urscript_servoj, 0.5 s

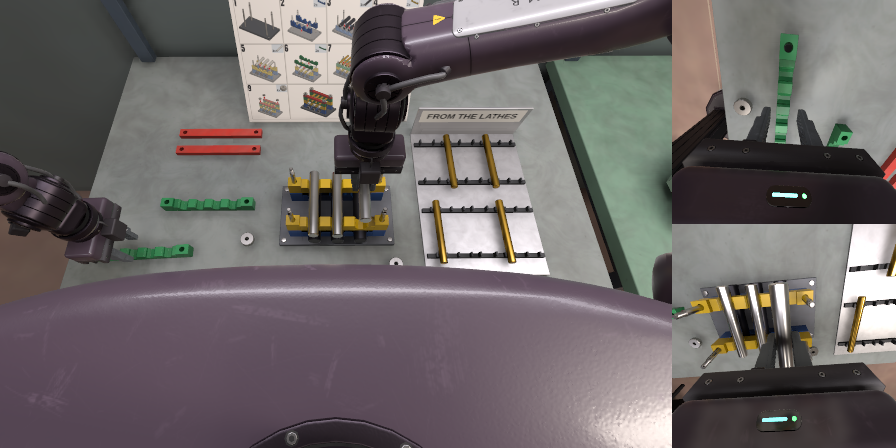R joints 101 21 -113 108 -69 4 -4, 407 -51 146, -1 -1 -100, 1 -100 1, 21. L joints 94 92 -126 112 -60 -11 19, 311 436 49, 0 0 -100, 100 5 0, 38. Torso joints 842. Base. Head 0 68. Camera 113 5 672, 37 0 -93, 0 -100 0
servoj([1.7644, 0.3623, -1.9809, 1.8894, -1.1982, 0.0686, -0.0774]) # right
rq_move(206) # right
servoj([1.6451, 1.6085, -2.1931, 1.9480, -1.0533, -0.1965, 0.3354]) # left
rq_move(168) # left
set_torso([0.842])
set_base([0.000, 0.000, 0.0000])
set_head([-0.0008, 1.1851])

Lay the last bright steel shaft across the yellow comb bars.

servoj([1.6401, 0.3293, -2.0280, 1.8034, -1.1325, -0.0366, -0.1280]) # right
rq_move(254) # right
servoj([1.6431, 1.6125, -2.1886, 1.9500, -1.0559, -0.1964, 0.3336]) # left
set_torso([0.841])
set_base([0.000, 0.000, -0.0003])
